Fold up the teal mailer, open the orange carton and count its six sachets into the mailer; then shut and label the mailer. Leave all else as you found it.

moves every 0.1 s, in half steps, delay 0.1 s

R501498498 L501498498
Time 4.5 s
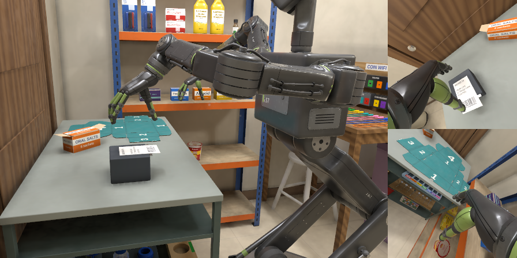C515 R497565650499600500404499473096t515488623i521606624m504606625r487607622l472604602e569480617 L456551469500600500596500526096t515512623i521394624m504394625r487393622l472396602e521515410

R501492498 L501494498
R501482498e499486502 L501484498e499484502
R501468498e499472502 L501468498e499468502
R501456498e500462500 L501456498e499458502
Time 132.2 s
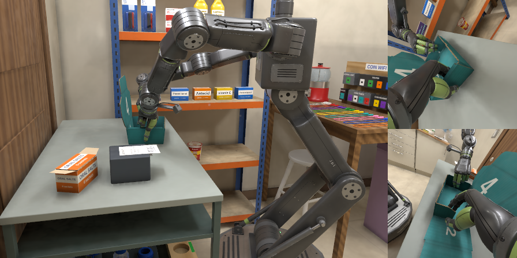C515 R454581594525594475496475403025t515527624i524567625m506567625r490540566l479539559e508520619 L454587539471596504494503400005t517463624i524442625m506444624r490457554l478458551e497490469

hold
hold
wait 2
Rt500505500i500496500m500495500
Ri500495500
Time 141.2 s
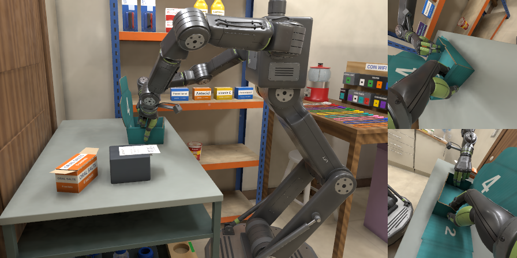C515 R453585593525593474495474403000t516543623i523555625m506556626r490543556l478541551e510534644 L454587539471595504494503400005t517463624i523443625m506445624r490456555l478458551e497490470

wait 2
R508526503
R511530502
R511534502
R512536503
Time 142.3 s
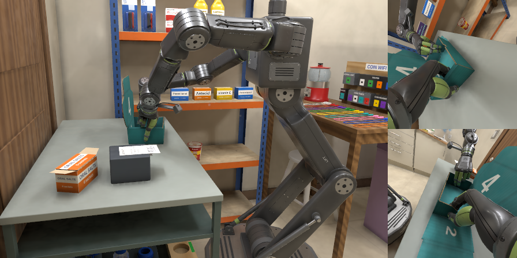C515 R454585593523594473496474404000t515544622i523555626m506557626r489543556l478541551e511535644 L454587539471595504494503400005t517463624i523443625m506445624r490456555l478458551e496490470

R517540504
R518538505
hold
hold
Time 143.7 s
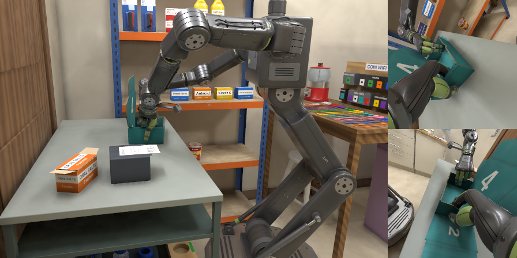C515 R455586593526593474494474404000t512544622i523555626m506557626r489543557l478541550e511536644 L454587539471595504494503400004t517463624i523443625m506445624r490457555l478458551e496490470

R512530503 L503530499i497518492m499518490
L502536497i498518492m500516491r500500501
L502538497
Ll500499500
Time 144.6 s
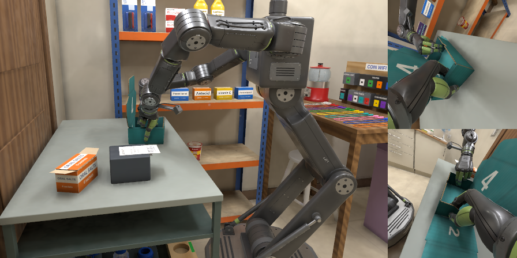C515 R455586593526593474494475403000t511544622i523555626m506557626r489543557l478541550e511535644 L454587539469595504494502400003t517463624i521444624m507446624r490457554l478458551e496490471

Lt501474489i500510496m500509496
Lt501476490i499509496m503508496
Lt500478491i499508497m500507497
L505542496499500494500t500479492i499507497
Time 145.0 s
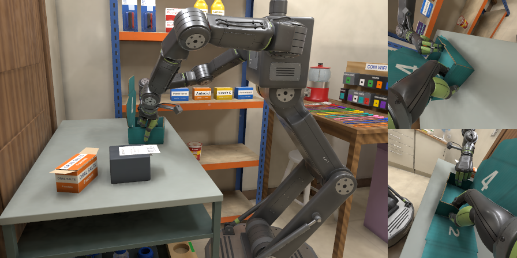C515 R455586593526593474494475403000t511544622i523555626m506557626r489543557l478541550e511535644 L453587539469595503494501400003t518464624i523444624m507446624r490457554l478458551e496490471

Lt500480493m499506498
Li499506498
Lt500481493
Lm499505497
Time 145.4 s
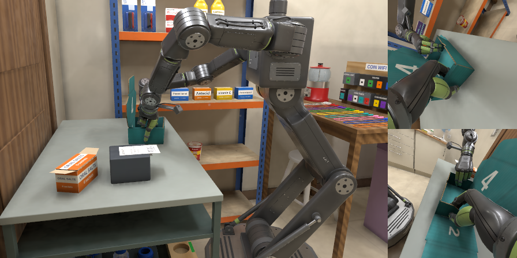C515 R455586593526593474494475403000t511544622i523555626m506557626r489543557l478541550e511535644 L453587539469595503494501400004t518464624i522444624m506446624r490457554l478458551e496490471

Li500506498
R510526504
R507522504
R505522503
hold
Lt499482494m500505498
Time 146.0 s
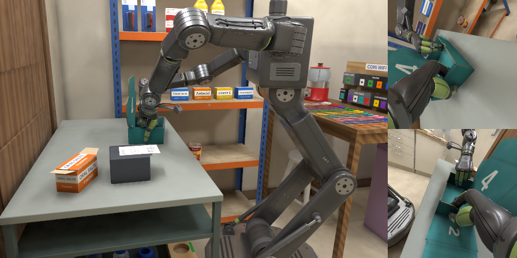C515 R455586593527593474494475403000t511544622i523555626m506557626r489543557l478541550e510535643 L453587539469595503494501400004t517464624i523444624m506446623r490457553l478458551e496490471

hold
Lt499483494i499505498
L505544496t499484495i499504499m500504499
L505548496t499485495m500503499
Lt499486496i499503499
Lt499487496m500502499
hold
Li500502499
Lt499487496
Lm500501500
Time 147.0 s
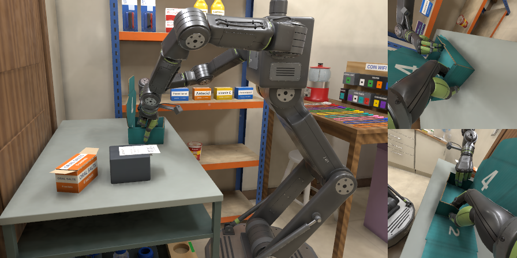C515 R455586593527593474494475403000t511544622i523555626m506557626r489543557l478541550e510535643 L453587539468595502494500400005t518465625i523445624m506447623r490457553l478458551e496490471

hold
Li500502500
hold
L504548493
hold
L504550493
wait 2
L505534492
L505520492
L506508494
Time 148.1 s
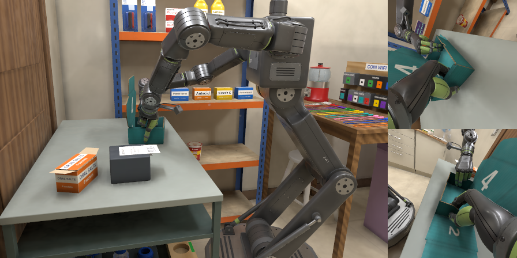C515 R455586593527593474494475403000t511544622i523555626m506557626r489543557l478541550e510535643 L453587539469595502494500400005t517465625i524444625m506446624r490457553l478458551e496489472

L505500496
R506518502504500490500 L504498498t499489497
R506514502 Lm500504498
hold
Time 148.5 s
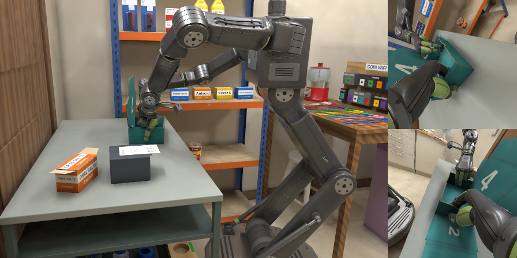C515 R455586593528593474494475403000t512544622i523555626m506557626r489543557l478541550e511535644 L454587539470595502494500400005t517464624i524442625m506444625r490456555l478458551e496489471

R506514502
hold
hold
R506510502 L501502498
R506506502 L501504498
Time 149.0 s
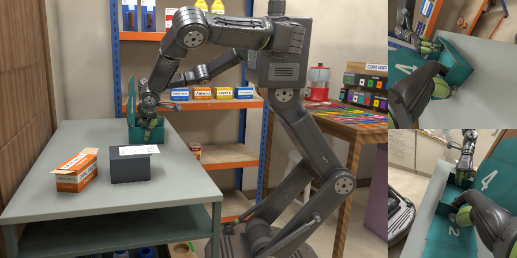C515 R455586593528592475494475403000t512544622i523555626m506557626r489543557l478541550e510535644 L454587539470596502494501400005t517464625i524442625m506445625r490456555l478458551e496489471

hold
R504506500
hold
hold
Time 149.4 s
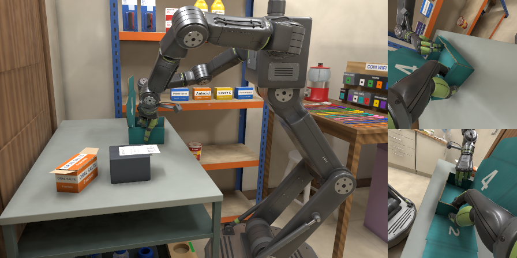C515 R455585593529592475494476403000t512543622i523555626m506557626r489543557l478541551e510535644 L454587539470595502494500400005t517464625i524442625m506445625r490456555l478458551e496489471

hold
R503504499
hold
R503504499
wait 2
R501502498 L502510497
L504518498
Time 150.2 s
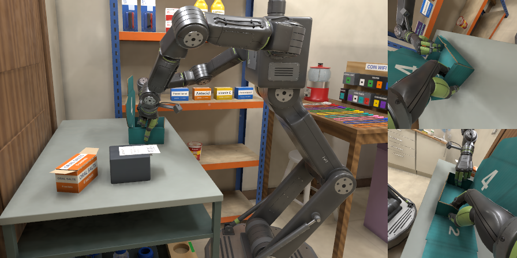C515 R455585593530592475494476403000t512543622i523555626m506556626r489543557l478541551e510535643 L454587539470595502494501400005t517464625i524443625m506445625r490456554l478458551e496489471

L504526498
R500502500 L505532496
L505536496
R501502498 L508540495
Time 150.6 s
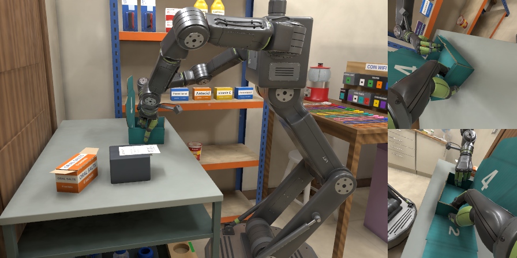C515 R455585593530592475494476403000t512543623i523555626m506556626r490543557l478541551e509534642 L454588539469595502494500400005t517465625i524444625m506446624r490457554l478458551e496490471

hold
Rt502508498i499493498m500493497r500500499 Lm500502499
hold
hold
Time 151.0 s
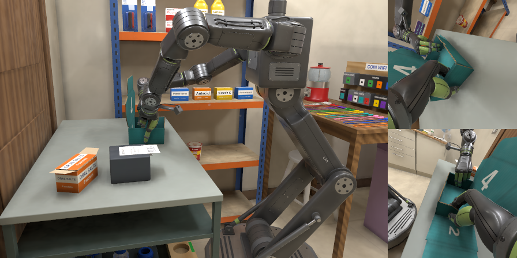C515 R455585593530592475494476403000t512543623i524555626m507557626r490543556l478541551e509534643 L454588539469595502494500400006t517465625i524444625m507446624r490457553l478458551e496490471

hold
L507530493t499485495i499504499m499503499l501501500
L507522493t501476491i498508497m499507497r500500503
L506522494t502470487i498511495m499510495
hold
Lt502470487i498512495m499511494r500500502
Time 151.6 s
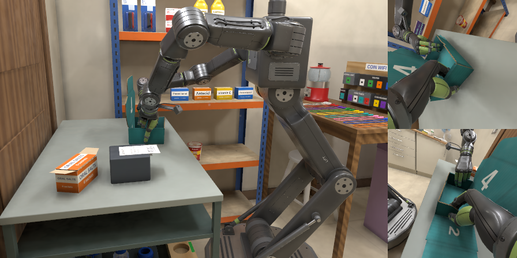C515 R455585593530592475494476403000t512543623i524555626m507557626r490543556l478541551e509535643 L454588539469595502494500400004t517464625i523444625m506446624r490457554l478459551e496489472

hold
Rt502506498i499495498m500495498
Rt501502499i500498499m500498499
Rt500499500i500501500m500501500
Rt500497500i500503500m500503500
Rt500495500i500505500m500505500
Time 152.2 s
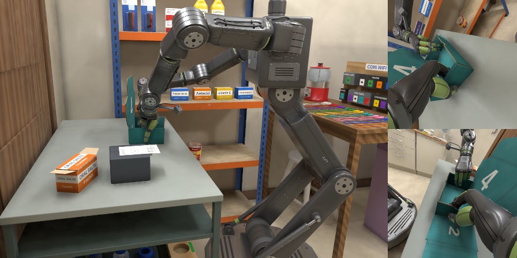C515 R455585593530592475494476403001t512542623i524557626m507558627r490543556l478541551e509535643 L454588539469595502494500400004t517464625i524444625m505447624r490457554l478459551e496490471

Rt502485501i499512499m499511499r500497503l500500503
Ri500509499m499508499r500498504l500499504
Rt502491501m500504499r500498508l501498508
Ri500501500r501499507
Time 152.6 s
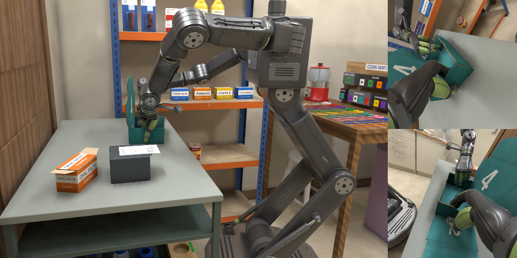C515 R455585593531592475494476403024t514528624i524567625m506568626r490541561l478540555e509535643 L454588539469595502494500400004t517464625i524444625m505447624r490457554l478459551e496490471

Rt501499500r501499506l500500507
Rr500500507l500500506
Rr500500505
Rl501500503
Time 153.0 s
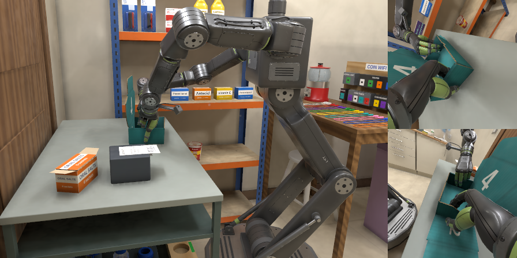C515 R455585593531592475494476403025t515527624i523567625m507567626r490540570l479539563e509535643 L454588539469595502494500400004t517464625i524444625m505447624r490457554l478459551e496490471

Rr500501501l501501501
Rr500501500
Rr500501499l500501500
Rr500500499
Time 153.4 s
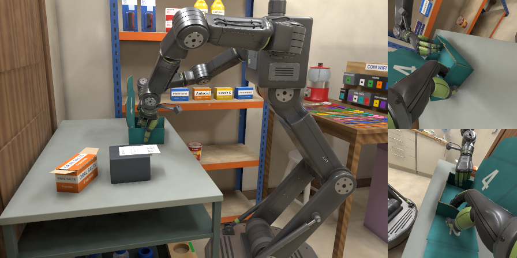C515 R455585593531592476494476403025t515527624i523567625m507567626r490542571l479540564e509535643 L454588539469595502494500400004t517464625i524444625m505447624r490457554l478459551e496490471

R498498499r500499499l500500499
R498486499r500499498
R498470499
R498454499r500499498l500500498
R501442498r500500498e500478522
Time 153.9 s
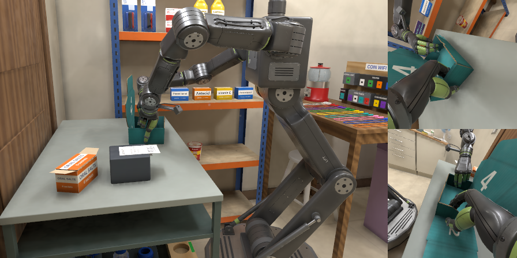C515 R455581593531592476494477403025t515527624i523567625m507567626r490541569l479540563e509533644 L454588539469595502494500400004t517464625i524444625m505447624r490457554l478459551e496490471

R501436498r500500498e499474523
R500436500r500500498l500499499
R501460498l500499499
hold
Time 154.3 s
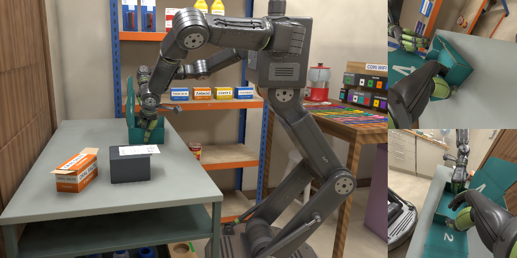C515 R455568593531592476494477403025t515527624i523567625m507567626r490540567l479539561e509528648 L454588539469595502494500400004t517464625i524444625m505447624r490457554l478459551e496490471

hold
hold
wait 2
R498502499
hold
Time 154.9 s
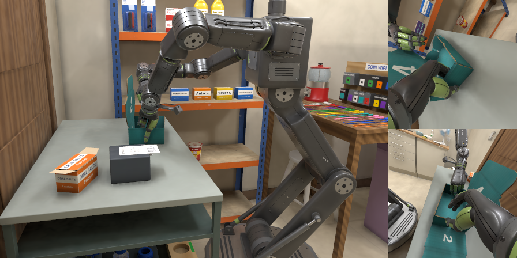C515 R455568593531592476494476403025t515527624i523567625m507567626r490540567l479539560e509528648 L454588539469595502494500400004t517464625i524444625m505447624r490457554l478459551e496490471

R499498497
hold
hold
L504508498501500498500
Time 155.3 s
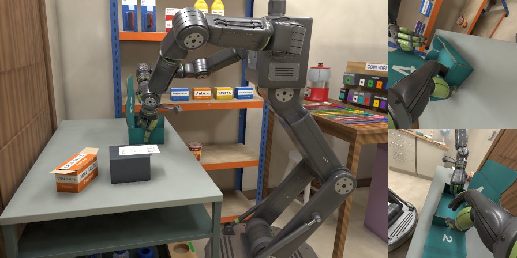C515 R455568593531592476494476403025t515527624i523567625m507567626r490540567l479539560e509528648 L454588539469595502494500400004t517464625i524444625m505447624r490457554l478459551e496490471

L502496497
L502494478500500500500
L504494457
L507496448
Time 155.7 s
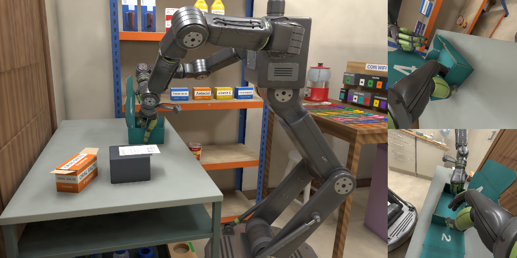C515 R454568593531592476494477403025t515527624i523567625m507567626r490540567l479539560e509528648 L454588536469595502494500400004t517463625i524444625m505446624r490456555l478459551e498489467

L508496446
L507496448
L505498448
L504498450
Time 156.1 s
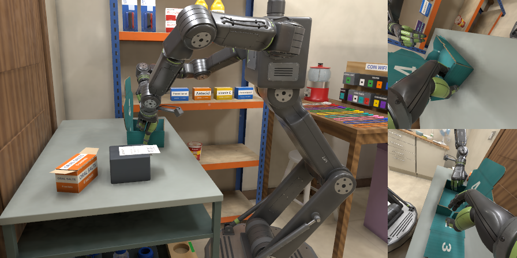C515 R455568593531592476494477403025t515527624i523567625m507567626r490540567l479539560e509528648 L455587524469595502494500400004t517463625i524444625m505446624r490456555l478459551e502489458

L505500451
L505506470
L504514490
L503520499
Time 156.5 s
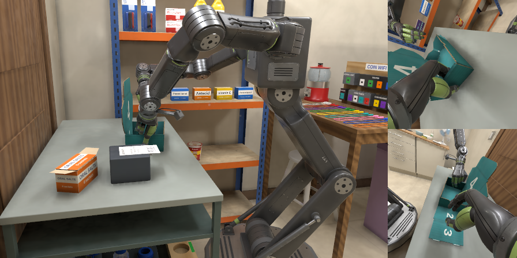C515 R455568593531592476494477403025t515527624i523567625m507567626r490540567l479539560e509528648 L455588516469595503494501400004t517463625i524444625m505446624r490456554l478459551e505491453

L503528499
hold
L504528498
hold
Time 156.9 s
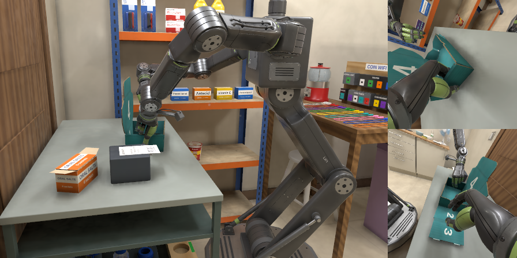C515 R455568593531592476494476403025t515527624i523567625m507567626r490540567l479539560e509528648 L455588517468595502494500400004t517464625i524444625m505446624r490457554l478459551e505491454

hold
R498502506506522502500t500491501i500508500m500508500
R497504512512542503500
R498504515515550502500
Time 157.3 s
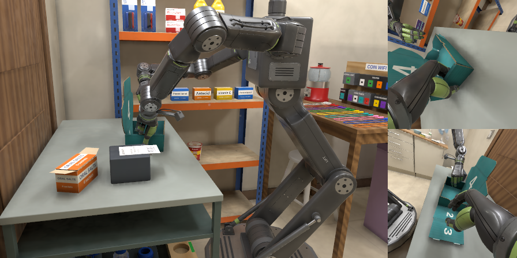C515 R455568594528593476483480404033t515523625i523571625m507571626r490540567l479539560e514529654 L455588517468595502494500400004t517464625i524444625m505446624r490457554l478459551e505491454

R498504515515550502500
R496506514512550503500
R497506512512550503500
R497504512515550502500
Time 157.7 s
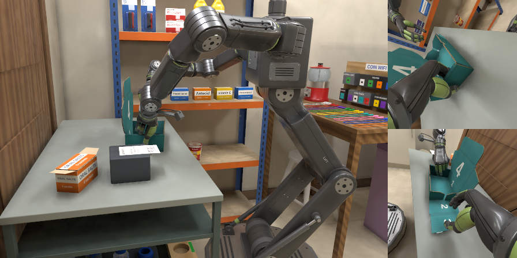C515 R454570598516596477448489415042t514518625i523575625m507575626r490540567l479539560e523528664 L455588517468595502494500400004t517464625i524444625m505446624r490457554l478459551e505491454

R497504512515550502500
R495504511513550501500
R495504511513548501500
R497508512515550502500
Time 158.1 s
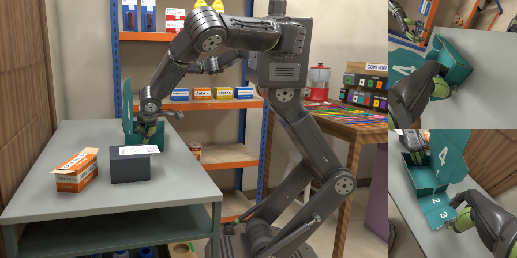C515 R453570601507598483420495440042t514518625i523575625m507575626r490540567l479539560e528525669 L455588517468595502494500400004t517464625i524444625m505446624r490457554l478459551e505491454

R494508513514550504500
R493512515511550505500e504508498
R493516515509550508500e503516492
R492522516510550511500e503526488
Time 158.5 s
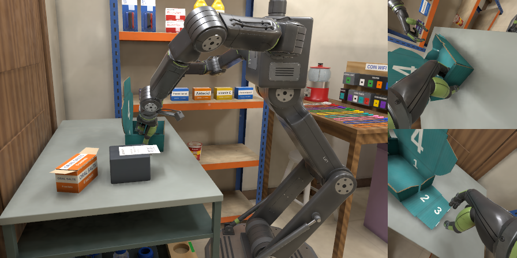C515 R452573605498600492404496473042t514518625i523575625m507575626r490540567l479539560e530527669 L455588517468595502494500400004t517464625i524444625m505446624r490457554l478459551e505491454

R493526519510552511500
R493524519509550513500
R492522516507546512500
R494514510505530508500
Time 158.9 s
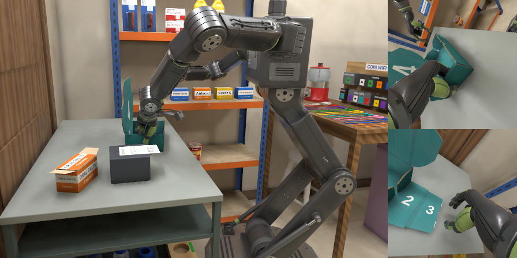C515 R450578609488599500401488510042t514518625i523575625m507575626r490540567l479539560e530535664 L455588517468595502494500400004t517464625i524444625m505446624r490457554l478459551e505491454

hold
hold
hold
hold
hold
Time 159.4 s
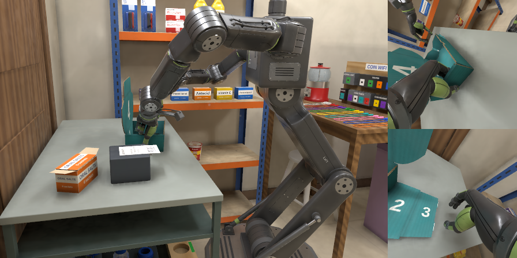C515 R450579610486599503403485519042t514518625i523575625m507575626r490540567l479539560e530536663 L455588517468595502494500400004t517464625i524444625m505446624r490457554l478459551e505491454

R497502498
hold
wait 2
R494518501501498498500
R490536501
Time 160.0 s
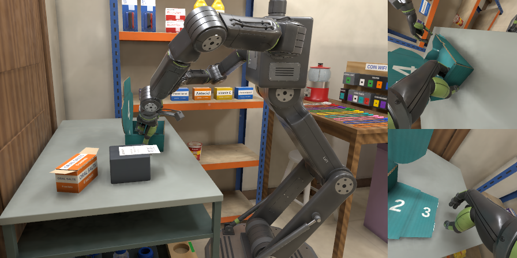C515 R450580610486599503403485519042t514518625i523575625m507575626r490540567l479539560e530536663 L455588517468595502494500400004t517464625i524444625m505446624r490457554l478459551e505491454

R495540497500498500500
R497534493
R500528493
R499520494
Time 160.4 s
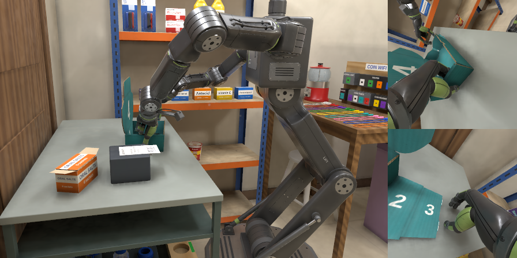C515 R449587610486599502403486517042t514518625i523575625m507575626r490540567l479539560e530539662 L455588517468595502494500400004t517464625i524444625m505446624r490457554l478459551e505491454

R499510494
hold
Rt502500500
Rt503500500
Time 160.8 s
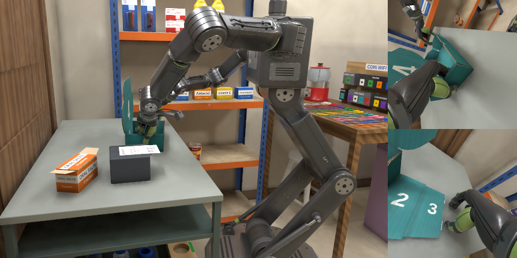C515 R449589609486599503403486517042t513519624i523575625m507575626r490540567l479539560e530540661 L455588517468595502494500400004t517464625i524444625m505446624r490457554l478459551e505491454

hold
Rt504500500
R498508496
R499506490t504500500
R500506486t505500500
R499504483
R500504486
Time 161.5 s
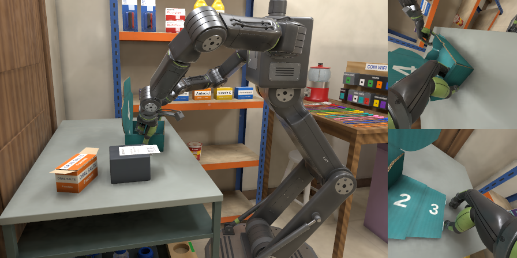C515 R449589607486599502403486517040t515520624i523575625m507575626r490540567l479539560e530541659 L455588517468595502494500400004t517464625i524444625m505446624r490457554l478459551e505491454

R500504486t503498500
R500502486t504497501e493500496
R500496488
R499486490498500499500t507496501
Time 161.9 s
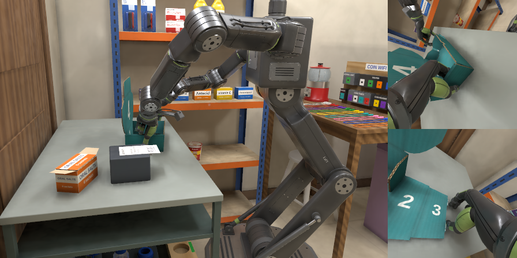C515 R449589606486599503403486517040t512520624i523575625m507575626r490540567l479539560e529541659 L455588517468595502494500400004t517464625i524444625m505447624r490457554l478459551e505491454

R498476492491500499500
R500468493484500499500t508496501
R500464488478500498500t509496501
R499462483473500497500
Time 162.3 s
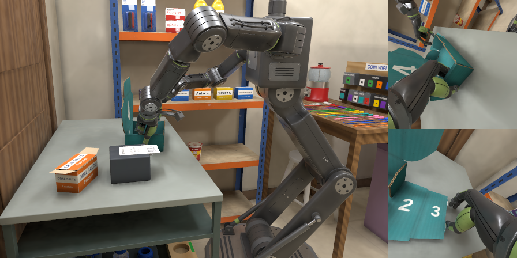C515 R449584606487599495402488518041t513519624i523575625m507575626r490540567l479539560e530538662 L455588517468595502494500400004t517464625i524444625m505447624r490457554l478459551e505491454

R501462472471500498500t509496500
R503464462471500498500
R504472453472500496500
R503482447472502496500
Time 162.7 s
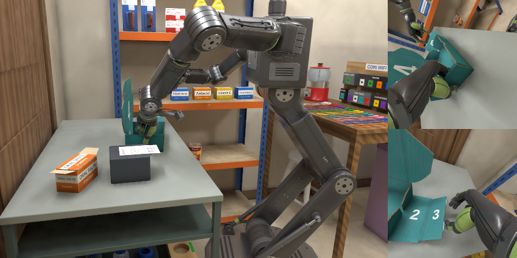C515 R449576600489596475402494520042t518518624i523575625m507575626r490540567l479539560e530537663 L455588517468595502494500400004t517464625i524444625m505447624r490457554l478459551e505491454

R503492447473502497500e498510489
R503500454477500499500t501499501
R500506486485502505500t500499501
R500514519490506508500
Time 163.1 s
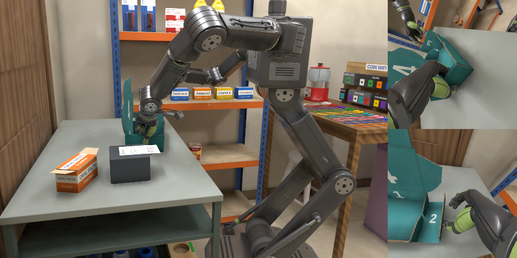C515 R450575589489590458402498521043t519517625i523575625m507575626r490540567l479539560e531540662 L455588517468595502494500400004t517464625i524444625m505447624r490457554l478459551e505491454

R499526535492508512500t499500500
R498540532492506512500t499500500
R500550519494506510500t498500500
R501552506496508510500
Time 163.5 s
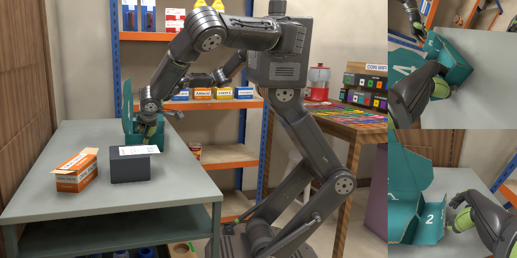C515 R450581596480586453404492526043t517517625i523575625m507575626r490540567l479539560e540542665 L455588517468595502494500400004t517464625i524444625m505447624r490457554l478459551e505491454

R501538487497506508500t499500500
R501518477500504504500t499501500
R500492478503502502500t499501499
R498468485505500503500
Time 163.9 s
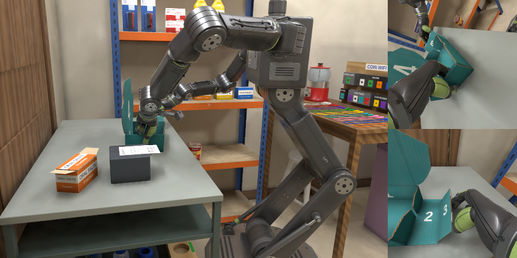C515 R451588594475584452405488529043t516518625i523575625m507575626r490540567l479539560e542548661 L455588517468595502494500400004t517464625i524444625m505447624r490457554l478459551e505491454

R499454483507498504500
R501452477510496506500e481492500
R503454466512492510500t501500500e477496492
R504458457512490510500e476502485
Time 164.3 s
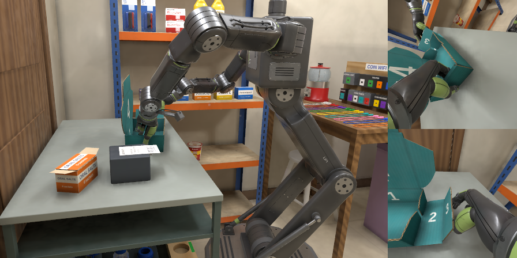C515 R451578590471586457405481526041t512519624i523575625m507575626r490540567l479539560e539546661 L455588516468595502494500400003t517464625i524445625m505447623r490457554l478459551e505491453

R503464447511488512500t504499501e476508478
R504476446513486513500t506498501e478510474
R504490453513486513500t506497501e486512477
R503504462512486515500t506497501e496512483
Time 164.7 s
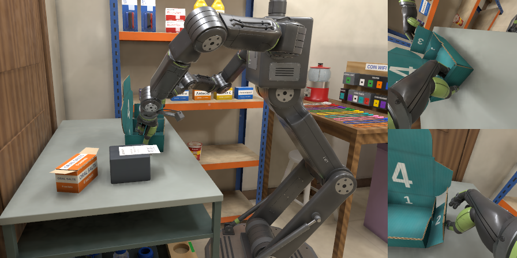C515 R452571581467587462406472516040t512521624i523575625m507575626r490540567l479539560e535547657 L455588516468595502494500400003t517464625i524445624m505447623r490456555l478459551e505491454

R502520478507486514500t504496501e508508495
R502532489505486510500t503496501
R500526496504492505500
R499520497t500495501
